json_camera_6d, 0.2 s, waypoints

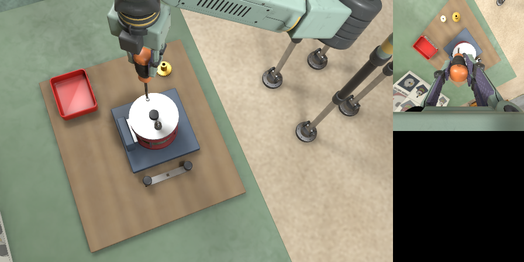R -96 -132 749, -7 31 95, 94 33 -4, 31. Base. Camera 1752, 7 -32 -95
{"arm": {"position": [-0.096, -0.132, 0.749], "rotation": [0.329, -0.889, 0.320, 0.942, 0.334, -0.040], "gripper": 0.031}, "base": [0.000, 0.000, 0.000]}

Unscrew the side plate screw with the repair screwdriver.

{"arm": {"position": [-0.094, -0.131, 0.749], "rotation": [0.750, -0.610, 0.256, 0.658, 0.728, -0.193], "gripper": 0.000}, "base": [0.000, 0.000, 0.000]}
